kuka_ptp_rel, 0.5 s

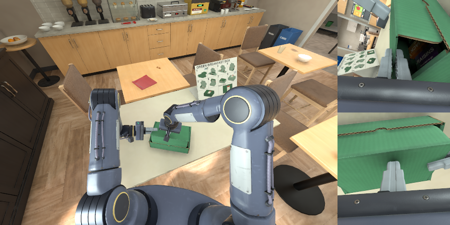R joints -36 50 -1 98 -28 34 58, 451 75 142, 18 13 -97, 1 99 14, 0. L joints 8 63 -32 99 86 90 -58, 476 159 110, 29 -94 -18, -36 7 -93, 6. Torso joints 569. Base. Camera 51 13 780, 65 10 -75, 15 -99 0

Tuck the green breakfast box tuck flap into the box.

R: PTP_REL {A1 -0.09, A2 0.13, A3 -0.04, A4 0.00, A5 -0.02, A6 -0.11, A7 0.12}
R: GRIP(0.3)
L: PTP_REL {A1 0.21, A2 0.13, A3 0.13, A4 -0.13, A5 0.04, A6 0.17, A7 -0.45}
L: GRIP(25.8)
